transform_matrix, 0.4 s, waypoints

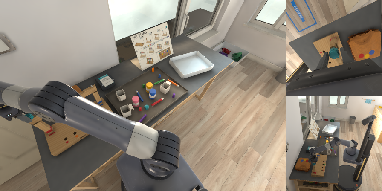R 538 455 233, 0 0 -100, 100 3 0, 40. Base. Camera 5 117 784, 51 -31 -80, -52 -86 0
matrix: -0.035 0.999 -0.003 0.538 0.999 0.035 0.000 0.455 0.000 -0.003 -1.000 0.233; gripper: 0.040
base: 0.000 0.000 0.000

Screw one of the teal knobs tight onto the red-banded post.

matrix: -0.817 0.577 -0.004 0.538 0.577 0.817 -0.005 0.455 0.000 -0.007 -1.000 0.232
